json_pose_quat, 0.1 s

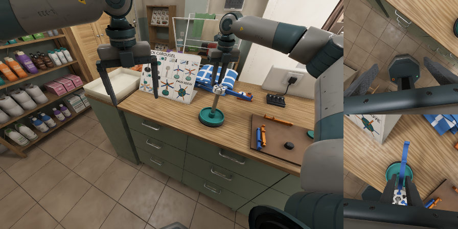R 646 -428 207, 0 0 -100, -23 -97 0, 25. L 522 -17 285, 0 0 -100, 0 -100 0, 128. Base. Camera 136 -27 539, 71 -22 -67, -30 -96 0
{"right": {"position": [0.646, -0.428, 0.207], "rotation": [0.001, -0.993, 0.117, 0.002], "gripper": 0.025}, "left": {"position": [0.522, -0.017, 0.285], "rotation": [0.001, -1.000, 0.000, 0.001], "gripper": 0.128}, "base": [0.000, 0.000, 0.000]}

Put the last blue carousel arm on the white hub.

{"right": {"position": [0.646, -0.429, 0.213]}}
